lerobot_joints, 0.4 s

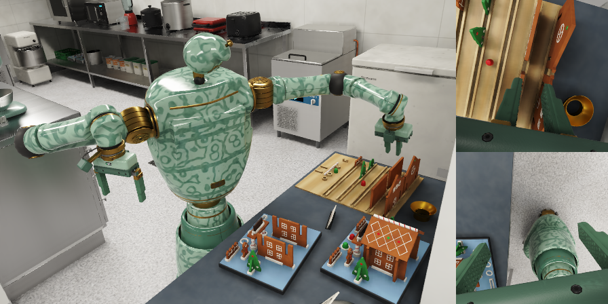R joints 152 80 -117 126 159 -131 144, 360 -361 322, 0 0 -100, -76 -65 0, 110. L joints 96 77 -84 89 119 -126 -15, 450 570 198, -12 28 -95, 93 36 -1, 25. Torso joints 257. Base. Camera 1267 -449 871, -81 37 -47, 45 89 -9
{"right_j1.pos": 152.1, "right_j2.pos": 79.7, "right_j3.pos": -116.6, "right_j4.pos": 126.1, "right_j5.pos": 158.6, "right_j6.pos": -131.0, "right_j7.pos": 144.0, "right_grip.pos": 100, "left_j1.pos": 96.4, "left_j2.pos": 77.4, "left_j3.pos": -84.0, "left_j4.pos": 88.9, "left_j5.pos": 118.6, "left_j6.pos": -125.8, "left_j7.pos": -14.6, "left_grip.pos": 23, "t1.pos": 257.4, "forward.pos": 0.0, "left.pos": 0.0, "turn_left.pos": 0.0}

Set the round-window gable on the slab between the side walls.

{"right_j1.pos": 152.1, "right_j2.pos": 79.7, "right_j3.pos": -116.6, "right_j4.pos": 126.1, "right_j5.pos": 158.6, "right_j6.pos": -131.0, "right_j7.pos": 144.0, "right_grip.pos": 100, "left_j1.pos": 92.6, "left_j2.pos": 74.6, "left_j3.pos": -80.1, "left_j4.pos": 67.9, "left_j5.pos": 107.1, "left_j6.pos": -117.3, "left_j7.pos": -38.1, "left_grip.pos": 23, "t1.pos": 257.4, "forward.pos": 0.1, "left.pos": -0.1, "turn_left.pos": 0.0}
